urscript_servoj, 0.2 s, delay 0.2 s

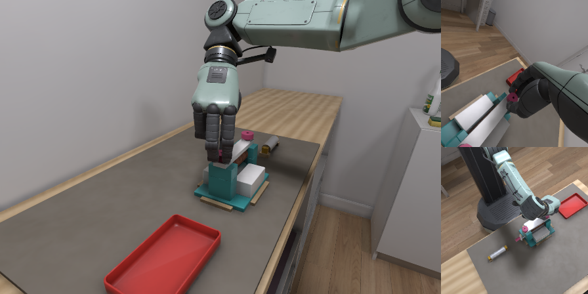R joints 8 56 34 34 -105 -112, 717 14 127, 1 1 -100, -31 95 0, 21, tips 20 36 148, 30 76 149, 7 75 149, -14 51 68. Torso joints 691. Camera 522 415 334, 41 -82 -41, -89 -46 2
servoj([0.1401, 0.9816, 0.5934, 0.5998, -1.8397, -1.9461])
rq_move(210)
set_thumb([0.020, 0.036, 0.148])
set_index([0.030, 0.076, 0.149])
set_middle([0.007, 0.075, 0.149])
set_ring([-0.014, 0.051, 0.068])
set_torso([0.691])

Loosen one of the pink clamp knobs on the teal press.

servoj([0.1269, 1.0905, 0.3638, 0.5578, -1.7969, -2.0945])
rq_move(243)
set_thumb([0.021, 0.057, 0.142])
set_index([0.029, 0.066, 0.146])
set_middle([0.007, 0.067, 0.146])
